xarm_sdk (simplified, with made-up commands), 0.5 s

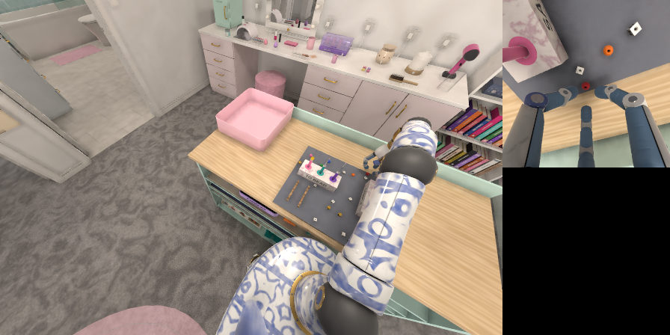R 678 -46 60, 0 -1 -100, 80 60 -1, 29, tips 0 -23 147, 20 11 147, -20 11 147. Base. Camera 0 190 715, 47 31 -83, 55 -83 0
arm.set_servo_cartesian([677.9, -46.1, 60.1, -179.7, 0.5, 126.8])
arm.set_gripper_position(176)
arm.move_thumb(0.0, -22.5, 146.5)
arm.move_index(19.7, 11.4, 146.6)
arm.move_middle(-19.6, 11.5, 146.8)
base.move(0.0, 0.0, 0.0)

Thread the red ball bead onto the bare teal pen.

arm.set_servo_cartesian([676.6, -46.2, 37.2, -179.6, 0.5, 126.9])
arm.move_thumb(0.0, -22.3, 146.4)
arm.move_index(19.6, 11.8, 146.7)
arm.move_middle(-19.3, 11.4, 146.7)
base.move(0.0, -0.1, 0.0)
